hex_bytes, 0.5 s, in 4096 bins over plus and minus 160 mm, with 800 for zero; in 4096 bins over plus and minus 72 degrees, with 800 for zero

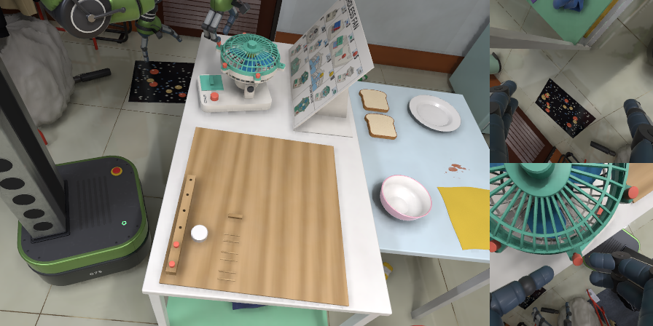R -5 598 932, -4 99 -11, -55 -11 -83, 38, tips 0 -28 129, 12 27 130, -12 27 130. L -227 829 1182, 32 92 22, -76 39 -52, 126, tips 0 75 145, 12 -74 147, -12 -74 147. Base. Camera 1578, 9 79 61, 99 -11 0

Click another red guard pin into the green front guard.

7C472F8568847CD80CB35800800800800800800800800800800800800800800800000800800800800800800800800800800800800
